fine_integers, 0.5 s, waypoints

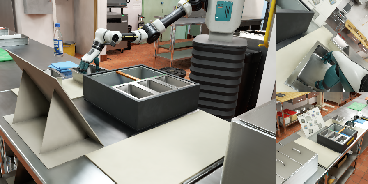R 510 -619 946, -4 2 -100, 92 -39 -4, 72, tips 10 4 124, 21 95 126, 4 86 125, -13 101 122, -19 34 62. Base. Camera 1779 86 1395, -89 -30 -35, -34 94 4
51031,-61902,94629,-25871,-17198,340,7162,1020,395,12414,2103,9542,12574,429,8572,12523,-1279,10122,12218,-1864,3353,6222,0,0,0

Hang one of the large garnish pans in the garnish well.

50857,-62207,94644,-25424,-17803,363,7193,1023,335,12442,2097,9511,12565,426,8555,12520,-1270,10174,12228,-1839,3333,6233,-20,11,-8
